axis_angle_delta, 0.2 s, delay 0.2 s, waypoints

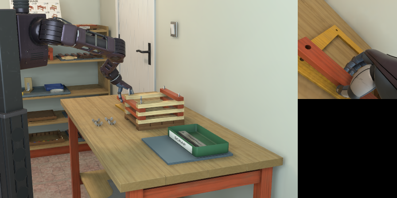R 590 -108 56, 0 0 -100, 84 -54 0, 26, tips 13 19 104, 18 58 105, 3 58 105, -11 58 103, -23 54 92. Base. Camera -1029 -1426 544, 79 57 -23, 58 -81 -1

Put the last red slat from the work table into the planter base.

position: -0.1 -0.2 1.2; rotation: 0.44 -0.39 0.81 0.8; gripper: 1.1; thumb: 0.2 2.8 -0.9; index: 0.0 -1.4 -0.4; middle: 0.0 -0.7 -0.2; ring: 0.0 -0.3 -0.1; little: 0.0 0.0 0.0
base: 0.0 0.0 0.0
